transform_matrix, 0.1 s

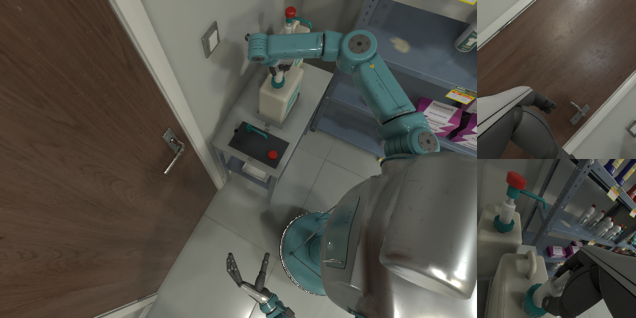R 488 -512 330, 9 -9 -99, -79 -62 -2, 15, tips 14 27 124, 16 68 125, 6 45 62. L 377 161 261, 35 -93 7, -92 -36 -12, 96, tips 15 12 123, 21 -106 124, 4 -106 125. Base. Camera 362 143 1131, 18 -31 -93, -94 -35 -6
right matrix: 0.610 -0.788 0.086 0.488 -0.783 -0.616 -0.086 -0.512 0.121 -0.015 -0.993 0.330; gripper: 0.015; thumb: 0.014 0.027 0.124; index: 0.016 0.068 0.125; middle: 0.006 0.045 0.062
left matrix: -0.141 -0.924 0.355 0.377 0.023 -0.361 -0.932 0.161 0.990 -0.123 0.072 0.261; gripper: 0.096; thumb: 0.015 0.012 0.123; index: 0.021 -0.106 0.124; middle: 0.004 -0.106 0.125
base: 0.000 0.000 0.000

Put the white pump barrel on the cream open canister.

right matrix: 0.792 -0.601 0.105 0.489 -0.600 -0.799 -0.047 -0.512 0.113 -0.026 -0.993 0.329; gripper: 0.016; thumb: 0.013 0.026 0.124; index: 0.015 0.069 0.125; middle: 0.006 0.045 0.063
left matrix: -0.141 -0.924 0.355 0.377 0.022 -0.361 -0.932 0.161 0.990 -0.123 0.072 0.261
